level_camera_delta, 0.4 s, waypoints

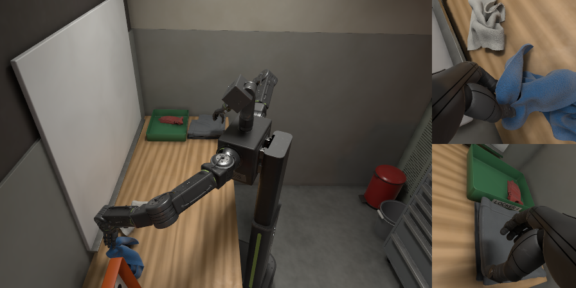R 41 1053 1713, 0 100 0, -82 0 57, 50, tips 13 8 104, 18 71 105, 3 71 105, -11 71 102, -23 73 92. L -423 1123 764, 1 89 -46, 19 -46 -87, 3, tips 11 -30 106, 18 -46 106, 0 -45 106, -11 -38 102, -23 -40 92. Base. Camera 1254, 1 59 81, 100 -2 0

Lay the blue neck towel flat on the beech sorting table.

R500500500500500500499t500500500i500500500m500500500r500500500l499500500 L564440514534482506497t507456472i497526486m504514492r500500500l499499500 B500500500
